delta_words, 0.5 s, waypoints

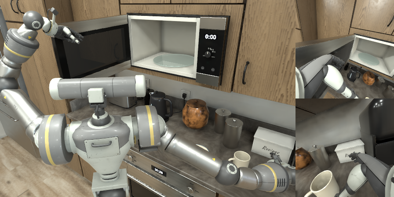R 564 791 830, -50 55 67, 80 0 60, 81, tips 11 -30 90, 17 110 91, 3 110 92, -10 108 90, -26 104 71. L -321 184 995, 77 63 10, 13 1 -99, 81, tips 13 10 103, 18 -89 104, 3 -89 105, -11 -90 102, -24 -88 86. Camera 930, -2 45 89, 100 4 0

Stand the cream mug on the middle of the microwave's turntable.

R left 22 down 22 away 25 ccw 1t502511508i500489508m501487509r500493505l502494506
